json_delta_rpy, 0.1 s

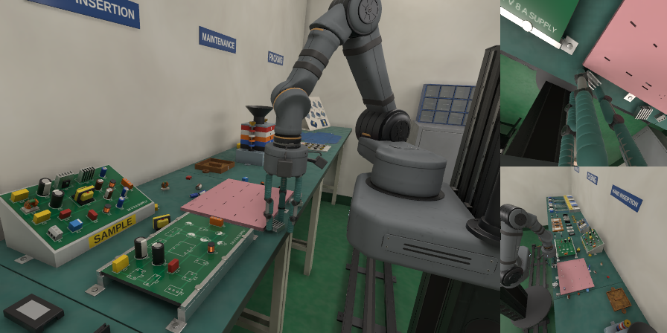R 316 44 21, 0 -1 -100, 96 -27 0, 43. Base. Camera 152 669 353, 36 -89 -28, -92 -39 5

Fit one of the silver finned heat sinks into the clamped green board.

{"arm": {"position": {"x": -0.1, "y": -0.1, "z": -1.3}, "grip": 0.31}}
